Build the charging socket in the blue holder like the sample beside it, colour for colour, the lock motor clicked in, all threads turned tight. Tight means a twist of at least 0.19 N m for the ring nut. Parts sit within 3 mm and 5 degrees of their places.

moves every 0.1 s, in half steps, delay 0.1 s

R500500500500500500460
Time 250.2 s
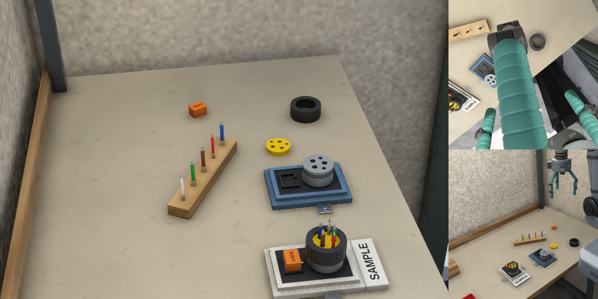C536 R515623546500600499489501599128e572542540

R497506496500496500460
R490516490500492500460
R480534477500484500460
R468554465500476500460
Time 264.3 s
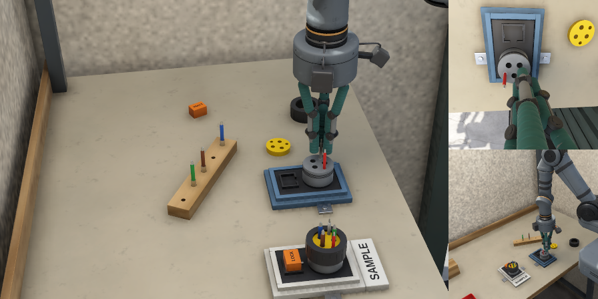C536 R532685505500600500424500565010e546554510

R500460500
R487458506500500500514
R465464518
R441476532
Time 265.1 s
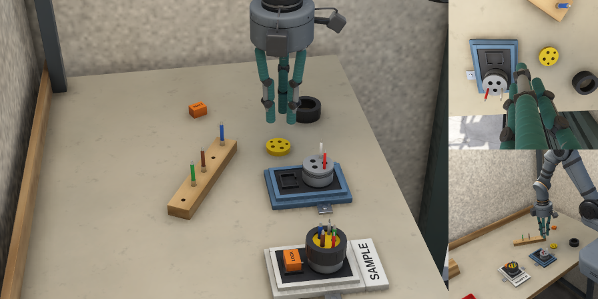C536 R511675516501600500424501565024e544554524

R413514547
R416518545
R427522539
R446524529
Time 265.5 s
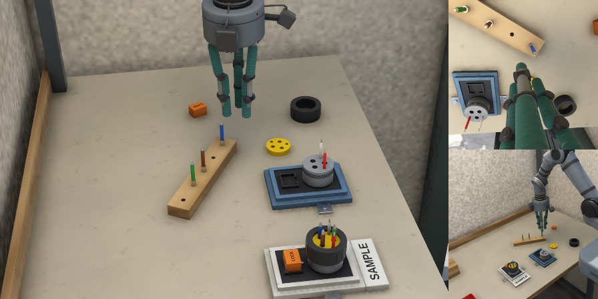C536 R494679526501600500424501565024e533562530

R468522516
R487514506
R496506501
hold
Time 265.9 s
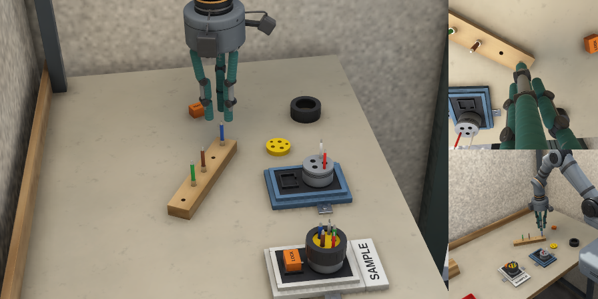C536 R490682528500600500424500565024e529566531

hold
R502516500
R504532497
R504538497
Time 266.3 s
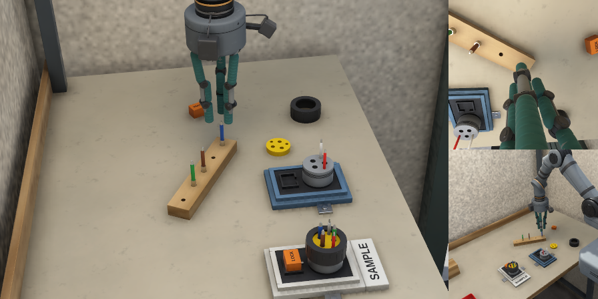C536 R490686528500600500424500565024e528567531

R502534498500500500476
R502524500
R500514500
hold
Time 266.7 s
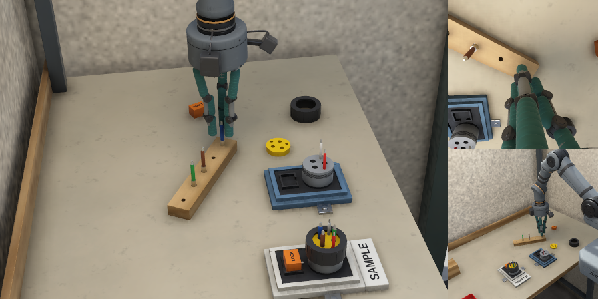C536 R490691528500600500424500565011e525571530

hold
R500500500
hold
R500492500
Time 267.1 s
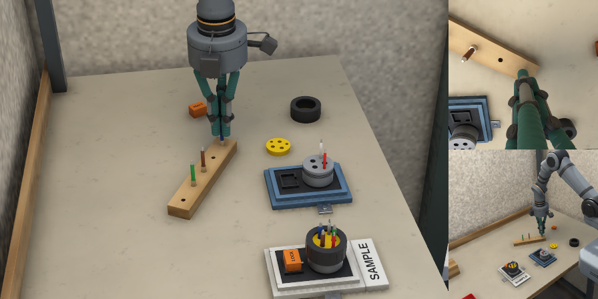C536 R490691528500600500424500565005e525571530

R500484500
R500472500
R504462499
R518454489
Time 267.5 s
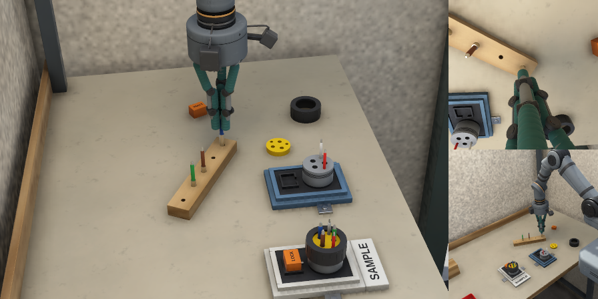C536 R490686528500600500424500565005e528567531

R537450477
R558450462
R573452453
R580456448
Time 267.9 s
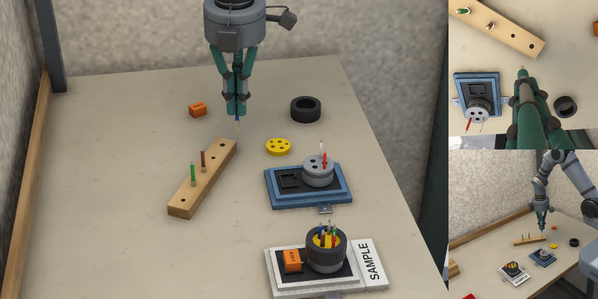C536 R502675520499600500424499565005e539556527

R584460447
R586466447
R586472447
R579486450
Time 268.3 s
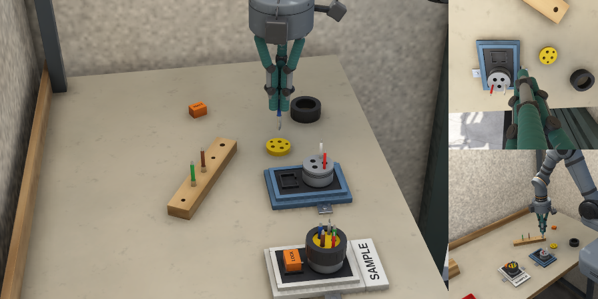C536 R520667509499600500424499565005e555548521

R566504458
R538528475
R513546492
R500548500
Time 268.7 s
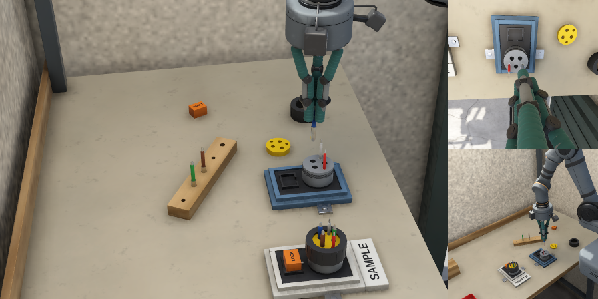C536 R529672503500600500424500565005e556548515

R498536500
R500518500
R502504500
hold
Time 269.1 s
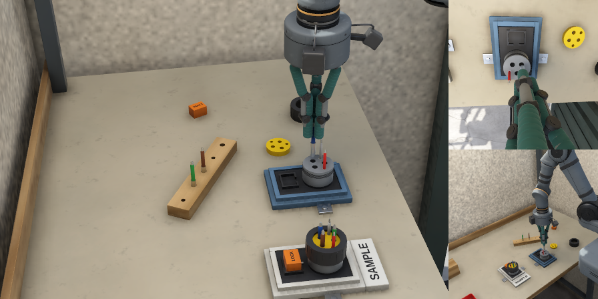C536 R529677503500600500424500565005e552551513

hold
R500506500
R500514500
R500520500
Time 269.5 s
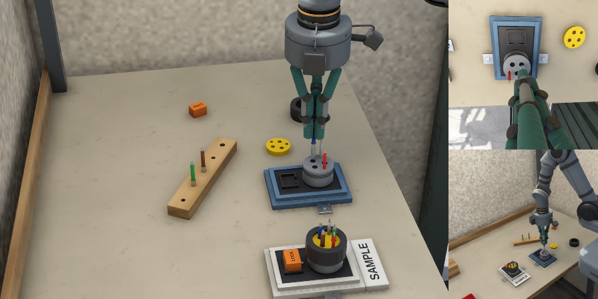C536 R529679503500600500424500565005e550551513

R500524500
R500528500
R500530500
R500526500
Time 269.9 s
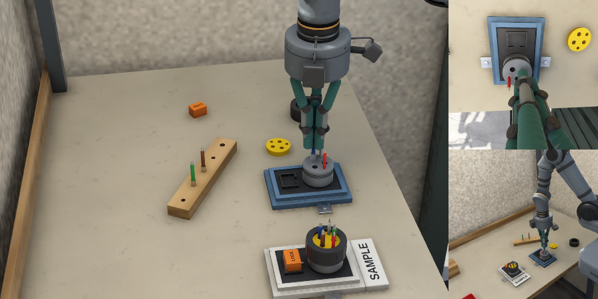C536 R529685503500600500424500565005e545555510

R500518500
R500508500
hold
hold
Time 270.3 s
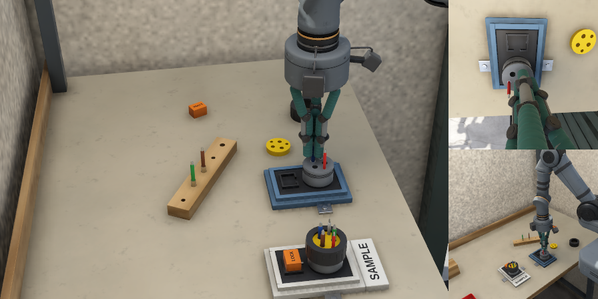C536 R529687503500600500424500565005e543557509

hold
R500500500500500500510
R500500500500500500506
hold
hold
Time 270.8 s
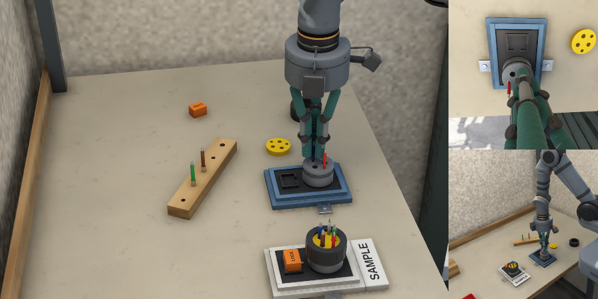C536 R529687503500600500424500565012e543557509

R500494500
R500482500
R500470500
R500458500
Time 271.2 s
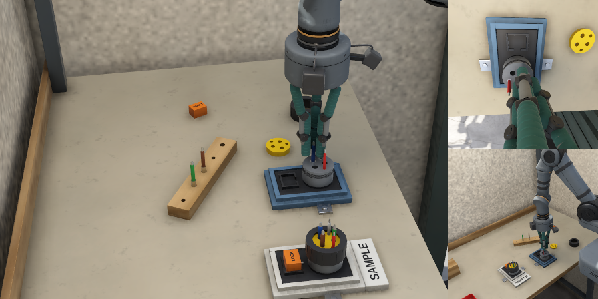C536 R529684503500600500424500565012e546554510

R486458500500502500512
R462466504500508500500
R437478509500518500500
R415488511500526500500
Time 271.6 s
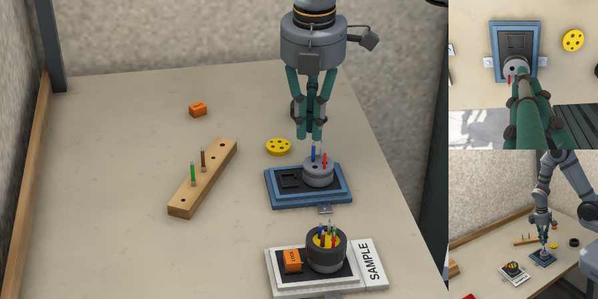C536 R524676504500600500427500568020e549552515

R404498510500530500500
R400504509500534500500
R402510511500534502500
R402514511500534502500
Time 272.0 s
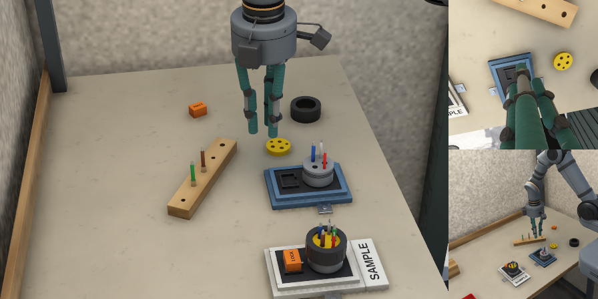C536 R503676506501600500444501583024e538559516

R408518510500534502500
R420522508500534502500
R440524506501530504500
R464522502501522504500
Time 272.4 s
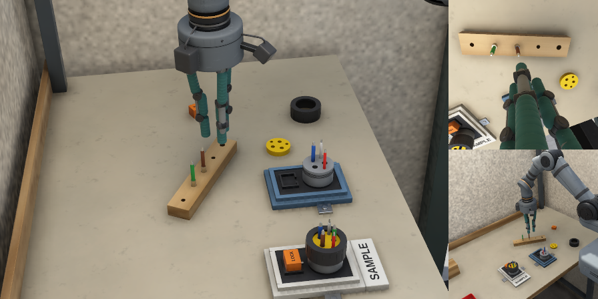C536 R485680508501600500467500594024e527569517

R484514501501512504500
hold
hold
hold
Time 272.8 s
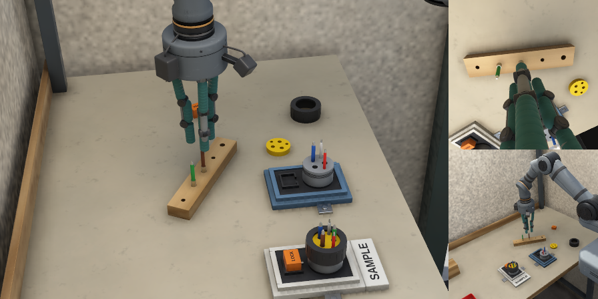C536 R482682508500600500474500597024e526571516

hold
R498516498
R498530500
R498538500
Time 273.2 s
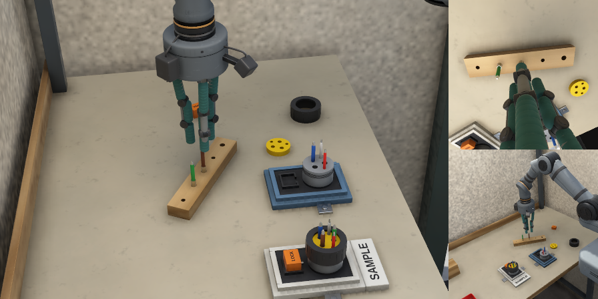C536 R482685508500600500474500597024e525573516

R500534500498500500476
R500524500
R500514500500500500500
R500506500
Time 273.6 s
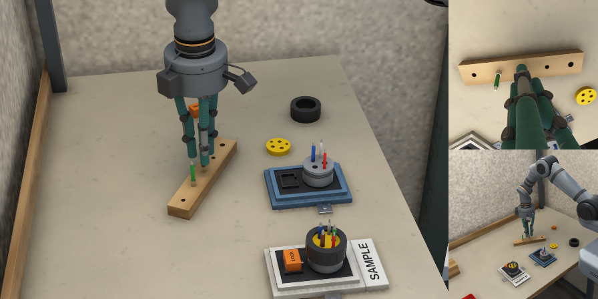C536 R482691508500600500474500597013e523576516

hold
hold
R500500500
R500492500
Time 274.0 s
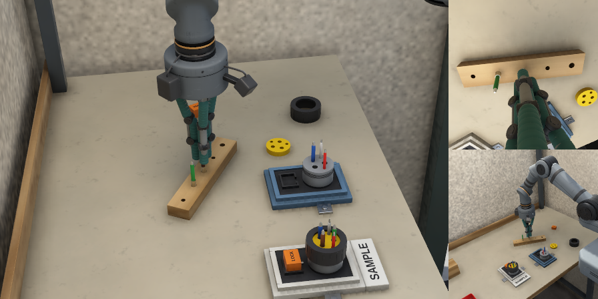C536 R482691508500600500474500597005e523576516

R500484500
R500472500
R504462499
R522454496
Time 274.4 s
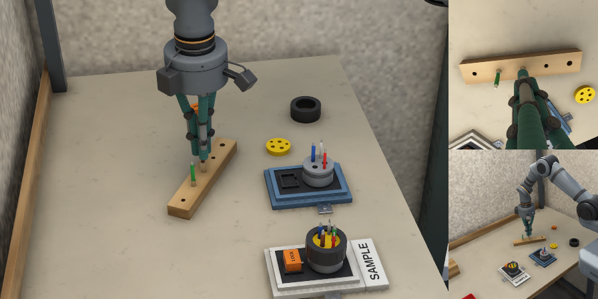C536 R482687508500600500474500597005e525573516

R547450490
R572448484
R592450482
R600454481
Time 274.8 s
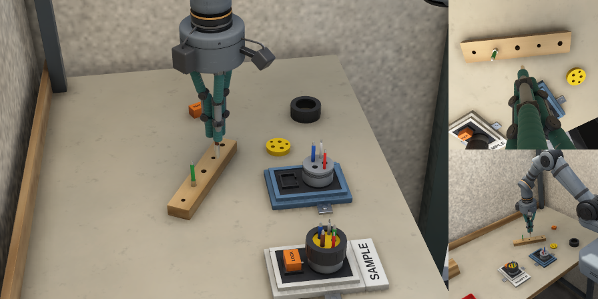C536 R493676506499600500474500597005e537560515

R602460480
R604466480
R604472480
R598486481
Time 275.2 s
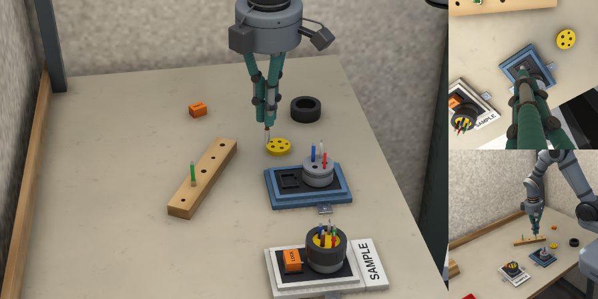C536 R515668502499600500474500597005e554549514

R582504484
R547530490
R515548495
R500548500
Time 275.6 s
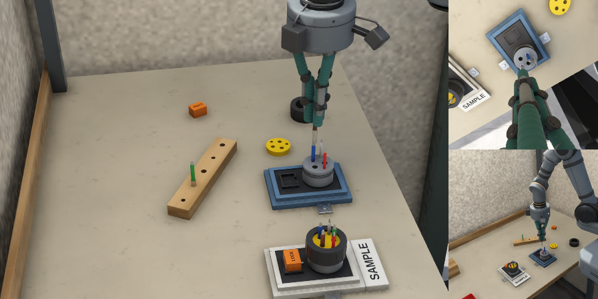C536 R530671499499600500474500597005e557548510

R498534500
R500516500
R502504500
hold
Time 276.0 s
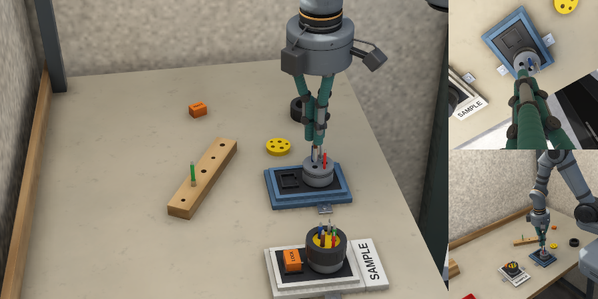C536 R529677499500600500474500597005e553550509

hold
R500508500
R500514500
R500520500
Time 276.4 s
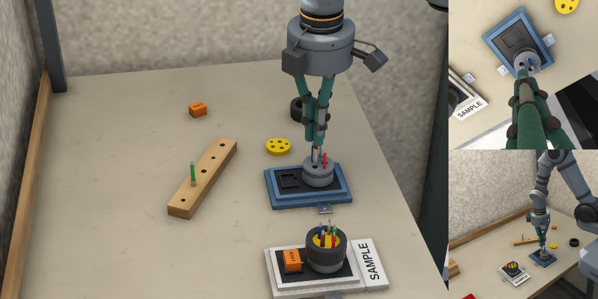C536 R529678499500600500474500597005e551551508

R500524500
R500530500
R500530500
R500524498
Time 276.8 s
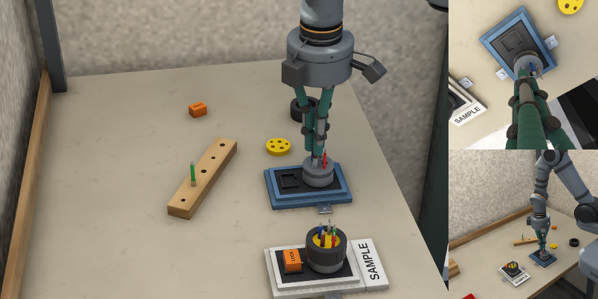C536 R529684499500600500474500597005e546555505

R500518498
R500510500
hold
hold
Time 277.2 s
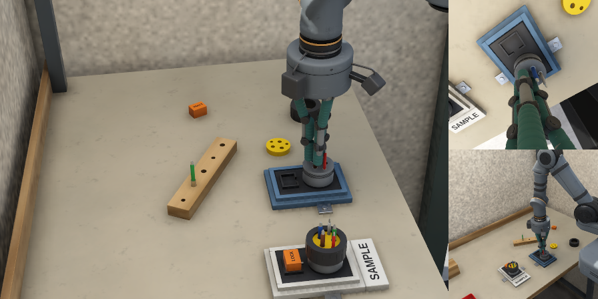C536 R529687499500600500474500597005e544557504

R500500500500500500510
R500500500500500500506
hold
hold
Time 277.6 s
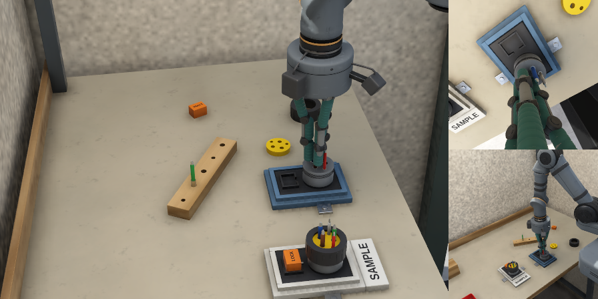C536 R529687499500600500474500597012e544557504

R500494500
R500482500
R500468500
R500458500
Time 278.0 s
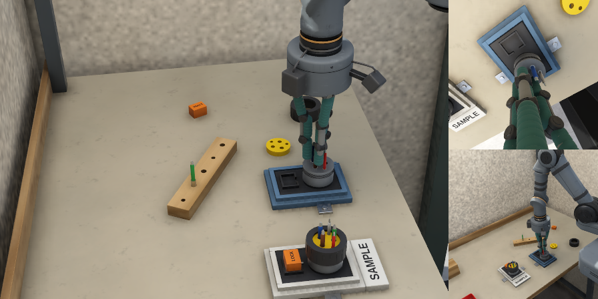C536 R529684499500600500474500597012e547554506

R484458501500498500512
R458464501500494500500
R429476500500490498500
R407488500500486498500
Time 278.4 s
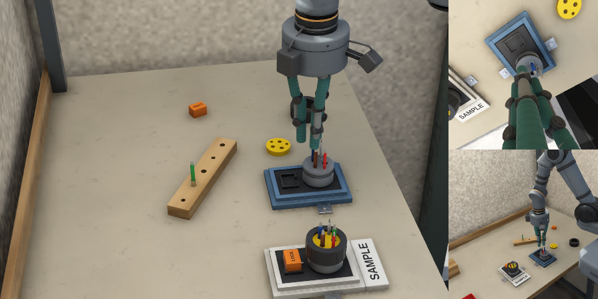C536 R524676499499600500471500596023e550552510

R396498499500482500500
R394504500500480502500
R394508500500480502500
R394512500500480502500
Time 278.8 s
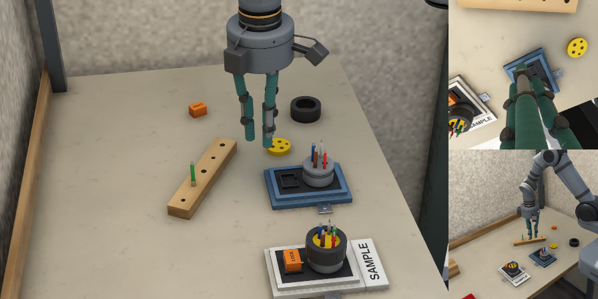C536 R502675499501600500459500591024e537560511

R398518499500480502500
R409524499498480502500
R431526498499482504500
R459524499499488504500
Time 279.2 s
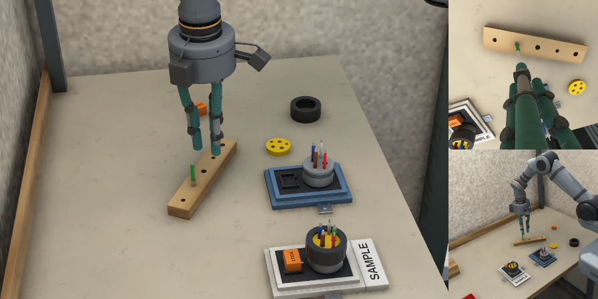C536 R482680499501600500446501584024e526573511

R482516499501492504500
hold
R498500498
hold
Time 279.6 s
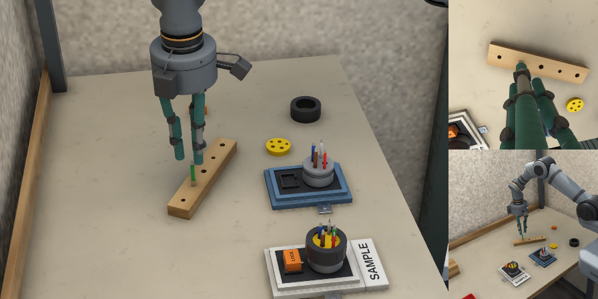C536 R478683499500600500441500581024e525576511

hold
hold
R498516500
R498530500
R498538500
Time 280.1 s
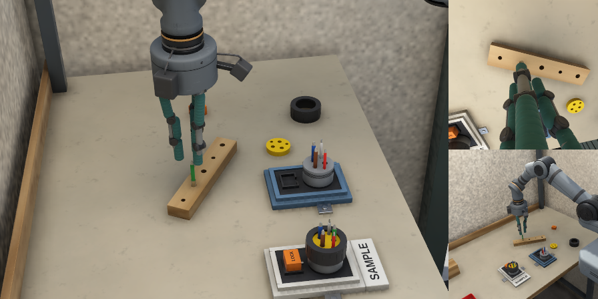C536 R478685499500600500441500581024e523578510

R500536500498500500476
R502524500
R500514500500500500500
hold
